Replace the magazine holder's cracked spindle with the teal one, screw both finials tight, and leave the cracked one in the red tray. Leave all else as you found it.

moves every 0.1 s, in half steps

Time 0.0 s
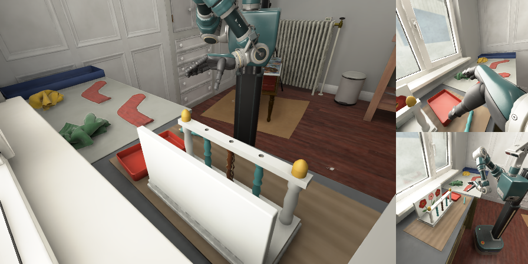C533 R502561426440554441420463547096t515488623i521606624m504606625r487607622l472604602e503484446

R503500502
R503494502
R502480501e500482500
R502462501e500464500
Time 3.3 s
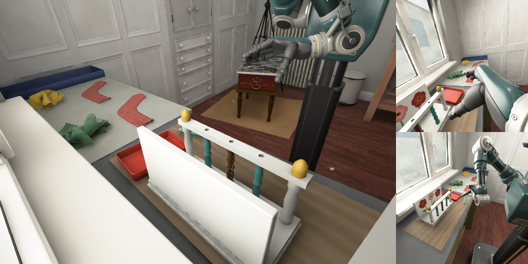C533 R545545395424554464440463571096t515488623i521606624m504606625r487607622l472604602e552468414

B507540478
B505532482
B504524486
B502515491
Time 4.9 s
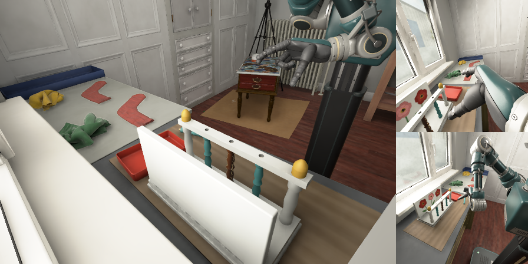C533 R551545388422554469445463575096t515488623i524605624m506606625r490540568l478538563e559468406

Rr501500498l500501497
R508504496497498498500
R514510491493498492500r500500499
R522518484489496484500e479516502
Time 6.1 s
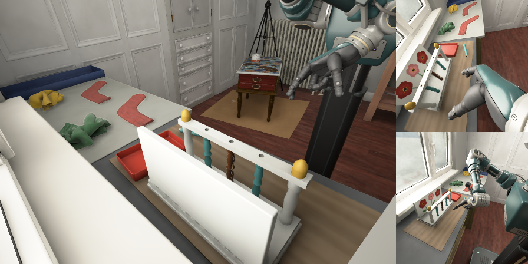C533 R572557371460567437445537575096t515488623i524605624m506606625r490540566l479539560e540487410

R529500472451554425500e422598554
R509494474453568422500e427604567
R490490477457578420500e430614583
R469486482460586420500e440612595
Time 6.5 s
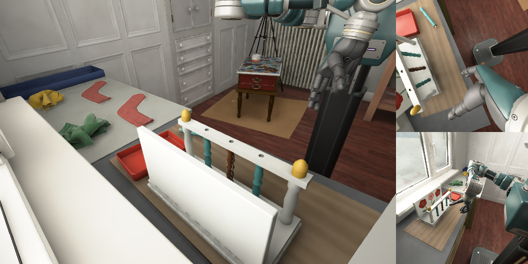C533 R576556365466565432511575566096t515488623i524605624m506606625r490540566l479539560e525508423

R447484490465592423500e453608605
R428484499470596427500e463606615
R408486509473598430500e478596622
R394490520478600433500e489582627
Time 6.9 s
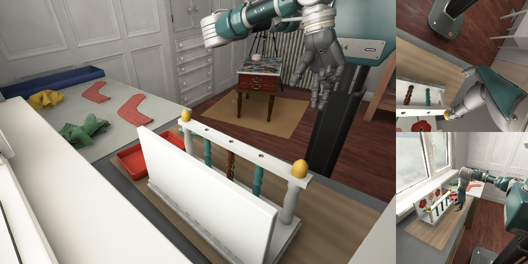C533 R561553365459571443579559517096t515488623i524605624m506606625r490540566l479539560e518529446

R383490535480600440500e500564633
R379492547484596445500e508552632
R377490557485592451500e516536628
R379488567485588456500e523522622
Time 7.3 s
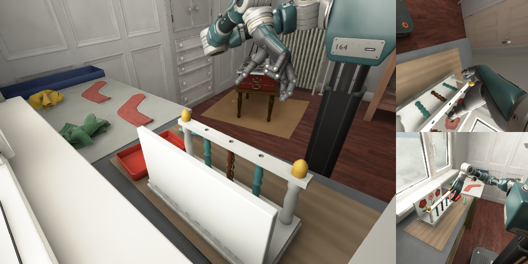C533 R536552374459584464585521451096t515488623i524605624m506606625r490540566l479539560e519540472

R387484573485582464500e527506613
R396480574486574469500e528492602
R407474573486568475500e528482589
R419470567488560479500e527478578
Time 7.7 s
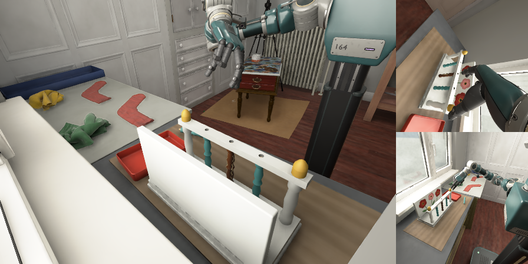C533 R515549388463590476553499415096t515488623i524605624m506606625r490540566l479539560e524539494

R433468562489552484500e527476568
R445468553491544488500e522470554
R455470546492536491500e519468544
R465472536492528494500e516474535
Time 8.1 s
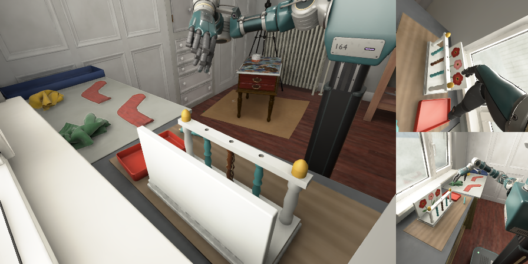C533 R500542402467593482516487402096t515488623i524605624m506606625r490540566l479539560e529534505

R475476526494520495500e512480524
R485482516497514498500e508484516
R494490508498508499500e506490512
R500494503e504496508
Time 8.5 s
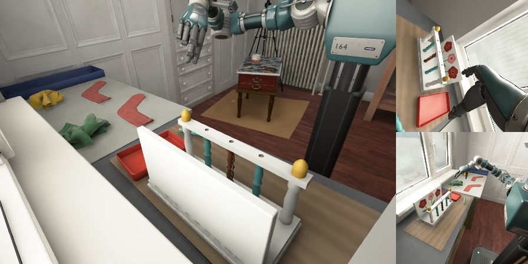C533 R496539406467593482504483402096t515488623i524605624m506606625r490540566l479539560e531531509

hold
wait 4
R506498499
hold
hold
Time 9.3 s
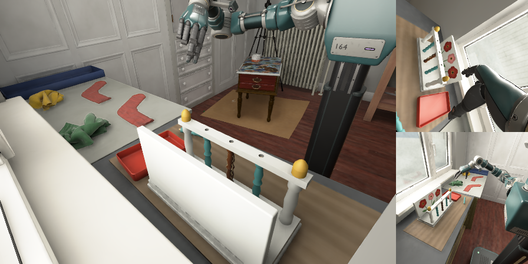C533 R496539406467593483504483402096t515488623i524605624m506606625r490540566l479539560e531530509

R504498498500502500500i500498501
R500502490500514497500t500506501i500491501m500494500
R497508480498524493500t500511501i500486501m500488500
R496510472497532490500t500511501i500488500m500488500
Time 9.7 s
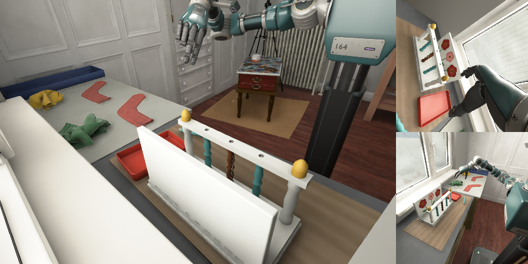C533 R496540404468594485495483402089t515494624i524596626m506600625r490540566l479539560e530532506

R497510470498536489500t500512500i500490500m500488500
R497510470498538489500t500512500i500489500m500488500
R496510472498536489500t500512500i500489500m500488500
R496510472498536489500t500513500i500489500m500488500
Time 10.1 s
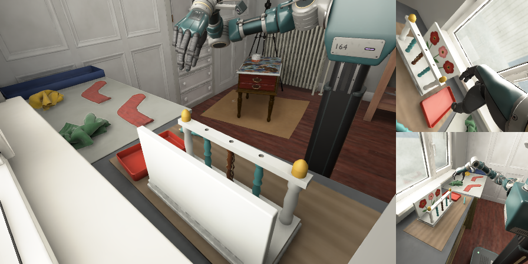C533 R494542398473596492469483406060t515509624i524582626m506584625r490540566l479539560e526538497

R494510471497536488500t500511500i500495500m500488500
R494512471497536490500t500509500i500494500m500495500
R496512472497536490500t500502500m500496500
R496510472498538489500t500498500i500499500m500499500
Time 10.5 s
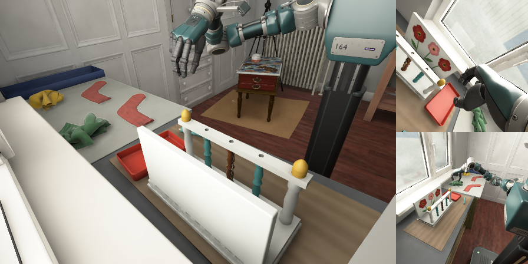C533 R493545393479598496445485418040t515520624i524574626m506575625r490540566l479539560e523542486

R496510472498538489500t500504499i500497499m500495499r500500499l500500499
R496512472498536489500t500502500i500499500m500499500r501500500
R496512472498536489500t500504500i500497500m500498500r500500499
R496512472498536489500t500500501i500501500m500501500r500500501
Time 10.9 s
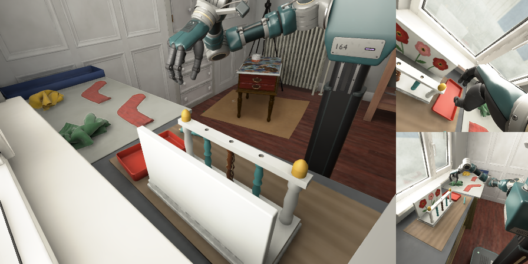C533 R492547387487599500424490435036t515521624i524572625m506572625r490540566l479539559e521545474

R496510472498536489500l500500501
R496512472498536489500t500499500
R495512474498534489500
R495510476497532490500
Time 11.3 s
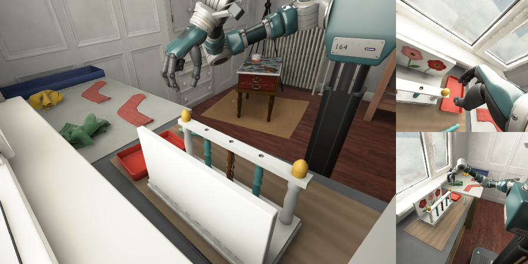C533 R491550381496600501410496457037t515521625i524573625m506572625r490540566l478539560e520546462

R497506480498526493500
R501504488501516496500
hold
hold
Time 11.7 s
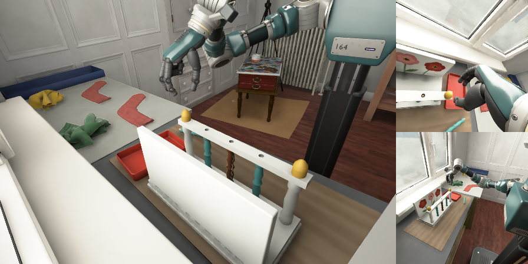C533 R490551378500600501405500469037t515521624i524573625m506572625r490540566l478539560e520547457

hold
hold
R503524502499498502500
R501550506497498500500
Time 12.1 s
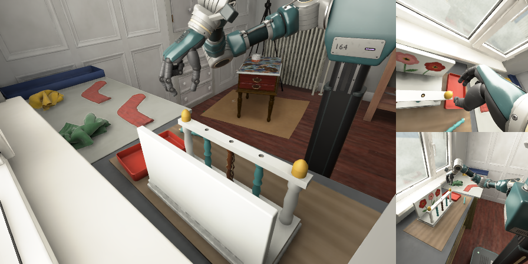C533 R490551378499600500405500469037t515521624i524573625m506572625r490540566l478539560e521547458

R501568508498498499500
R500566507
R502556504
R503542500
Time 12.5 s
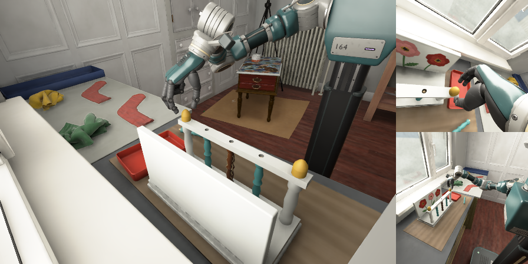C533 R490566380500600500405500467037t515521624i524573625m506572625r490540566l478539560e523554463

R503522500
hold
hold
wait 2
R503500500t500502500
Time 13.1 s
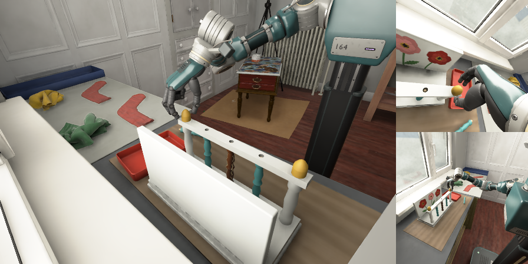C533 R490569380500600499405500467037t515521624i524573625m506572625r490540566l478539560e524555464

R502502497t500508499i499497500m500497500r500500498l500500499
Rt500505500i500496500m500496500r500500499
Rt500504500i500496500m500496500
Rt500498500i500496500m500496500r500500501l501500500
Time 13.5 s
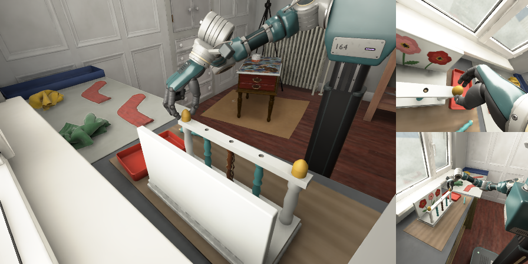C533 R490570379500600499405500467029t515525624i524569625m506569625r490540565l478539559e524555464

Ri500496500m500496500
Ri500496500m500496500
Ri500496500m500496500
Ri500496500m500496500
